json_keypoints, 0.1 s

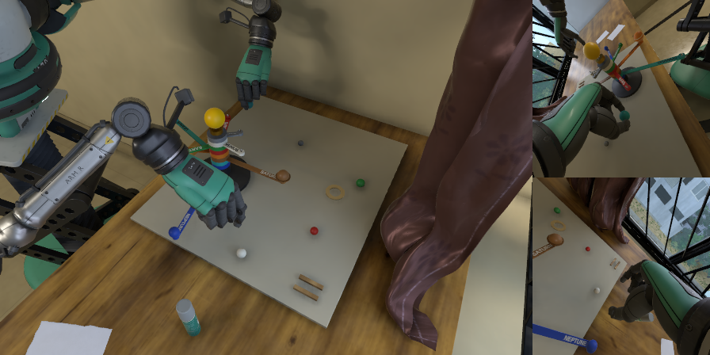R 543 -312 153, 0 0 -100, 93 -36 0, 37, tips 15 11 124, 15 82 126, 6 43 74, -10 40 66, -22 39 59. L 576 73 120, 0 1 -100, 31 95 1, 9, tips 15 -30 124, 16 -63 125, 7 -45 64, -10 -41 58, -22 -41 52. Base. Camera 631 -669 641, -1 68 -74, 100 1 0
{"right": {"points": [543.2, -312.0, 272.8, 517.0, -302.0, 152.7, 569.8, -322.3, 152.8], "thumb": [14.8, 11.3, 124.5], "index": [15.4, 82.2, 125.6], "middle": [5.9, 43.4, 74.0], "ring": [-9.8, 40.3, 66.1], "little": [-21.6, 39.1, 59.4]}, "left": {"points": [575.6, 71.8, 240.4, 580.2, 86.5, 120.5, 571.4, 58.9, 120.3], "thumb": [15.0, -30.1, 123.7], "index": [15.5, -63.2, 124.9], "middle": [6.6, -44.8, 64.3], "ring": [-10.3, -41.3, 57.7], "little": [-21.7, -41.1, 52.0]}, "base": [0.0, 0.0, 0.000]}

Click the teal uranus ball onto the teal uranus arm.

{"right": {"points": [542.9, -311.8, 273.1, 516.5, -301.7, 153.1, 569.8, -322.2, 153.2], "thumb": [15.6, 10.7, 124.9], "index": [15.4, 82.3, 125.6], "middle": [5.8, 43.6, 73.6], "ring": [-9.9, 40.4, 65.5], "little": [-21.3, 39.6, 59.1]}, "left": {"points": [532.5, 69.3, 274.0, 535.9, 78.5, 154.0, 526.9, 60.7, 154.0], "thumb": [15.2, -36.3, 122.0], "index": [16.4, -57.8, 123.6], "middle": [6.6, -44.8, 64.2], "ring": [-10.5, -41.5, 57.6], "little": [-21.1, -40.3, 52.5]}}
